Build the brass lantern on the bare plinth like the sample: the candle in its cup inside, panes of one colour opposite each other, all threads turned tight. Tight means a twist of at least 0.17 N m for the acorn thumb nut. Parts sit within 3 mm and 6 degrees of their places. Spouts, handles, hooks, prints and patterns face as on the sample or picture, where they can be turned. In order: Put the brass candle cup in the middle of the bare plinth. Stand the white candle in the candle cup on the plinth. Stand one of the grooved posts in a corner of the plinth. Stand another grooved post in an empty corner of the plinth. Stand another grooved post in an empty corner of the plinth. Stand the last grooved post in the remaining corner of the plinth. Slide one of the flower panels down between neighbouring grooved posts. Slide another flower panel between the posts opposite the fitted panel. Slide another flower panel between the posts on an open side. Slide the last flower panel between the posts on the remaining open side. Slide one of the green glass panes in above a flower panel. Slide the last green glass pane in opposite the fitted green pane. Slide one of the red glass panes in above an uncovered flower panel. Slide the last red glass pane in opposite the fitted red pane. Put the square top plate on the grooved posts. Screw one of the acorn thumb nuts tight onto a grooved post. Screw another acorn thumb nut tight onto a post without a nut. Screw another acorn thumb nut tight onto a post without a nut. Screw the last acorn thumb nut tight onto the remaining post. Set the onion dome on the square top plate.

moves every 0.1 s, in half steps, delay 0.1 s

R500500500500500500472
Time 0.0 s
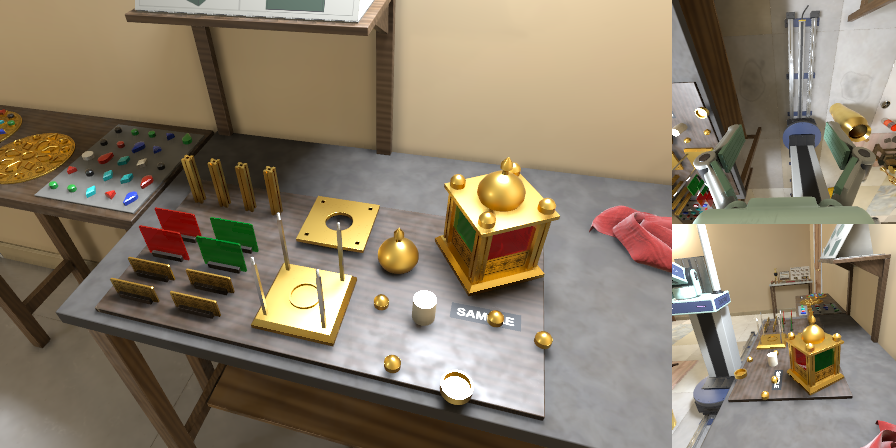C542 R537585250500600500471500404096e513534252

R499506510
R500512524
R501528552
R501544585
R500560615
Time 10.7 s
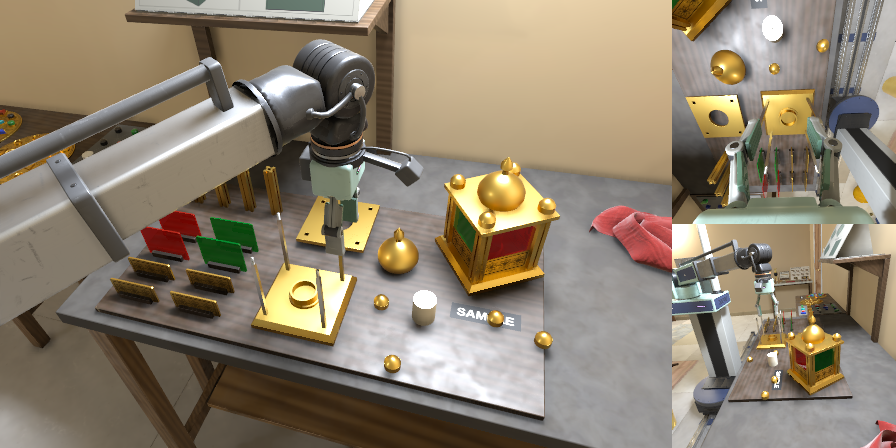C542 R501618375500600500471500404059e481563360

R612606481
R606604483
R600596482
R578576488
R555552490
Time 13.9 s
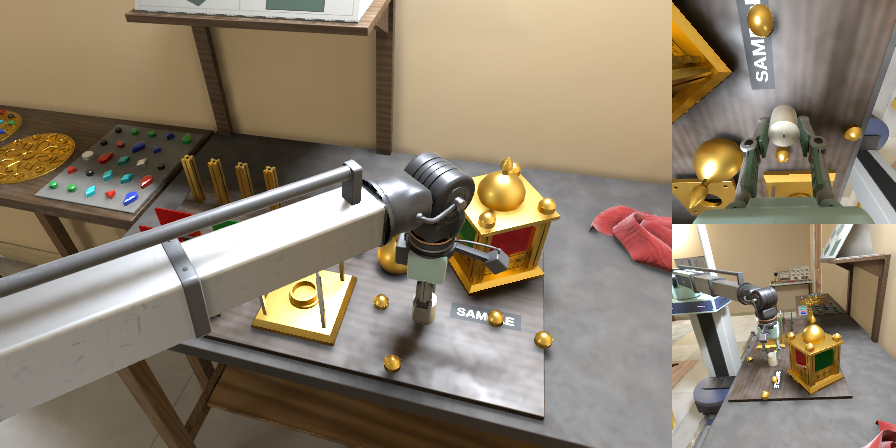C542 R526648371500600500471500404035e505589357

R471396505
R445380508
R418380514
R392396517
R373414521
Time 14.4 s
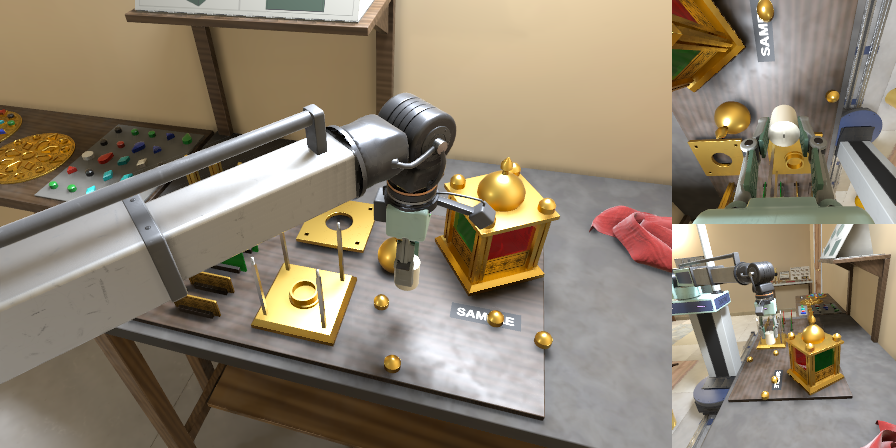C542 R516627373500600500471500404035e498573358

R361432522
R357452524
R363496522
R377542520
R412590515
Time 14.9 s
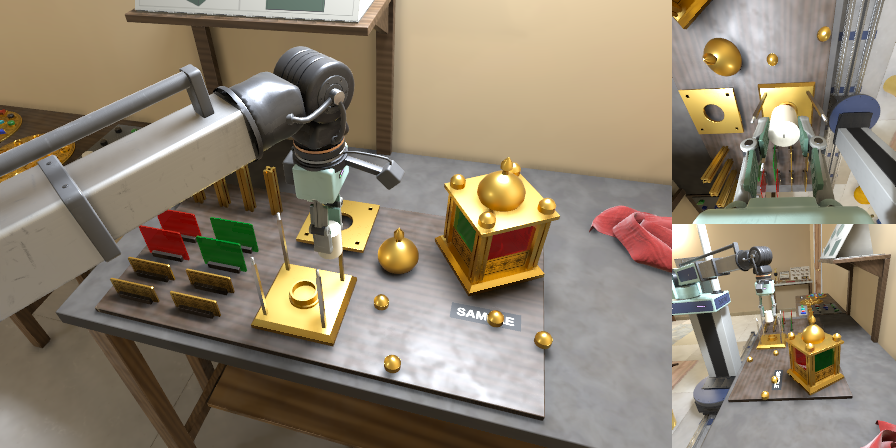C542 R485619378500600500471500404035e466563361

R445612510
R473604505
R490578501
R498542500
hold
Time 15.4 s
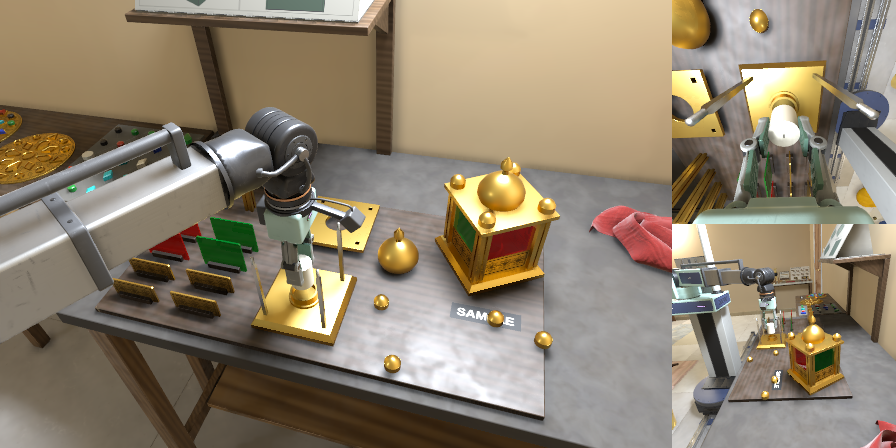C542 R478637379500600500471500404035e460579362

hold
hold
R500512500
R500522500
R498532500
R500532500
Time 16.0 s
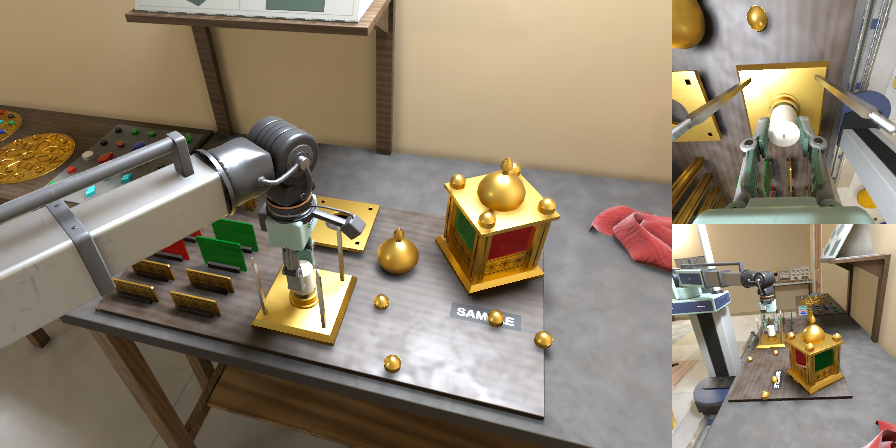C542 R478640379500600500471500404035e460582362

R500522500
R500512500
hold
hold
R500502500500500500514
hold
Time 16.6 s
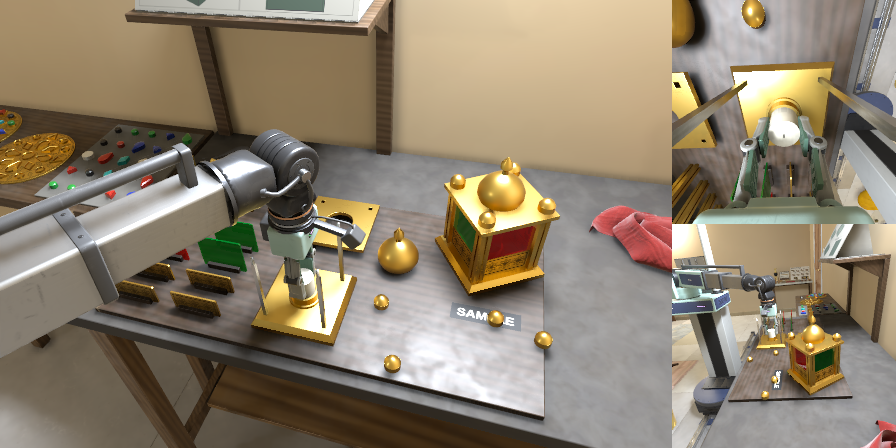C542 R478644379500600500471500404035e460585362

hold
R500500500
hold
hold
hold
hold
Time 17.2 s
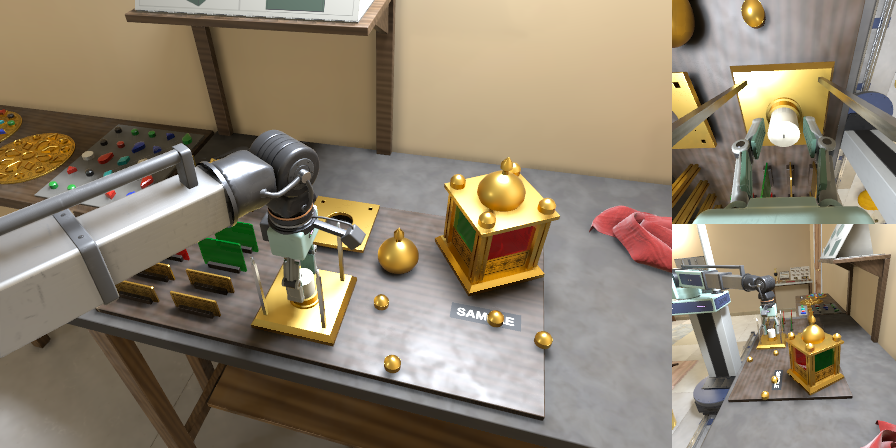C542 R478644379500600500471500404050e460585362

R500482500
R500460502
R497418506
R497386514500500500491
R491362531500502500500
R485360553500506500500
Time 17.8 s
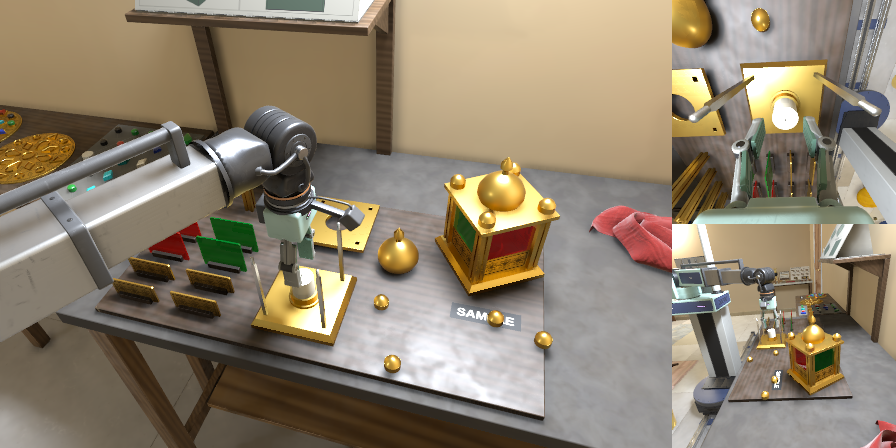C542 R478630380500600500471500404046e459570364

R473388588500508500500
R464426619500508500500
R457478642500508500500
R454516652500508500500
R454542652500508502500
